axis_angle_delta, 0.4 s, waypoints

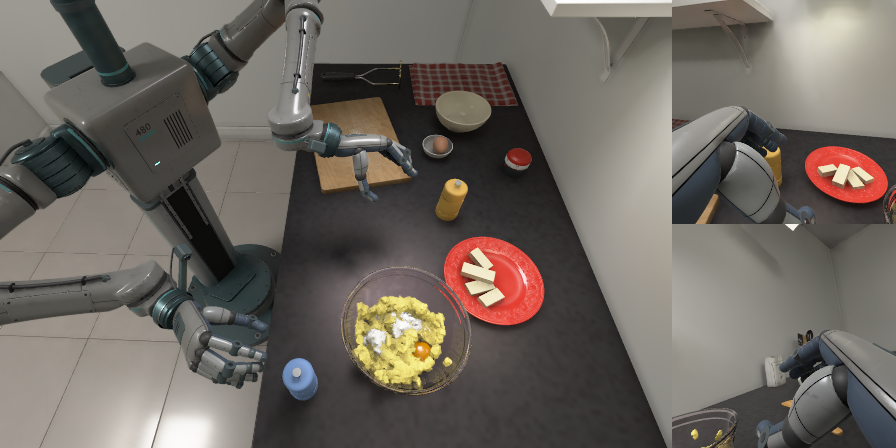R 612 -206 180, 78 49 -38, 62 -53 58, 61, tips 15 12 122, 21 87 123, 4 88 123, -12 90 120, -28 90 104. L 618 171 201, 68 -8 -73, -39 -88 -27, 76, tips 15 -2 122, 21 -93 122, 4 -93 123, -12 -94 120, -28 -93 103. Camera 807 -244 714, -35 44 -83, 80 60 -2

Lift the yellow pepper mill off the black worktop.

right position: 0.3 6.7 7.0; rotation: -0.84 -0.17 0.52 42.2; gripper: 6.8; thumb: 0.0 -0.6 0.0; index: 0.0 0.3 0.0; middle: 0.0 0.1 0.0; ring: 0.0 0.0 0.0; little: 0.1 -0.1 0.0
left position: 0.8 8.5 -5.0; rotation: -0.33 -0.64 0.70 16.9; gripper: 7.6; thumb: 0.0 0.0 0.0; index: 0.0 0.0 0.0; middle: 0.0 0.0 0.0; ring: 0.0 0.0 0.0; little: 0.0 0.0 0.0
